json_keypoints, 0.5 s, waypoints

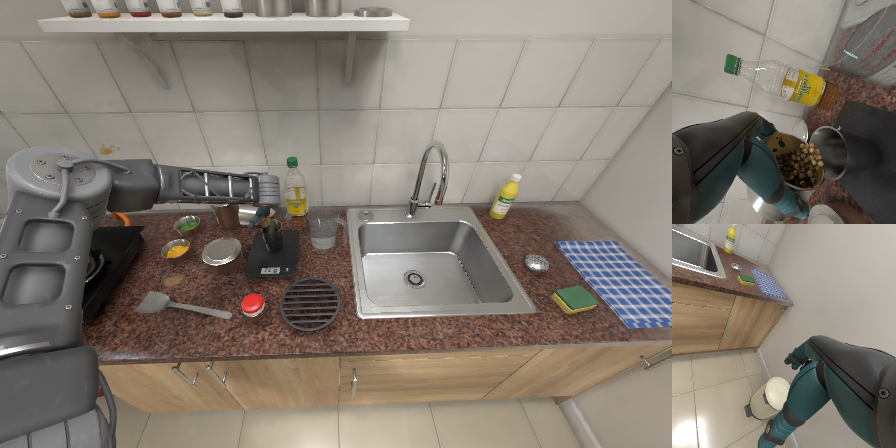R 398 -497 1038, 0 0 -100, 100 0 0, 96, tips 15 -12 123, 21 106 124, 4 106 125, -13 107 122. L 482 713 989, -35 45 -82, -80 -60 0, 80, tips 17 3 125, 21 -91 126, 3 -92 125, -13 -91 121. Base. Head 47 42. Camera 217 61 1538, 51 54 -67, 73 -68 0
{"right": {"points": [398.1, -496.8, 1157.8, 340.0, -496.9, 1037.8, 456.0, -496.9, 1037.8], "thumb": [14.9, -12.0, 123.1], "index": [21.1, 105.6, 124.2], "middle": [3.9, 106.3, 125.3], "ring": [-12.6, 106.7, 121.6]}, "left": {"points": [523.9, 658.9, 1087.8, 442.6, 682.9, 989.4, 522.1, 743.3, 989.0], "thumb": [17.1, 3.4, 124.8], "index": [20.5, -91.4, 125.6], "middle": [3.4, -91.6, 124.9], "ring": [-12.8, -90.7, 121.3]}, "base": [0.0, 0.0, 0.000], "head": [0.817, 0.737]}

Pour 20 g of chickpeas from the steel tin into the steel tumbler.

{"right": {"points": [397.8, -496.7, 1157.9, 339.8, -496.6, 1037.9, 455.8, -496.6, 1037.9]}, "left": {"points": [511.4, 675.4, 1097.5, 444.6, 692.5, 990.5, 512.2, 743.8, 990.2], "thumb": [15.3, -33.6, 124.8], "index": [20.4, -69.9, 124.7], "middle": [3.7, -75.6, 123.2], "ring": [-12.5, -85.2, 121.3]}, "base": [0.1, 0.0, 0.000]}
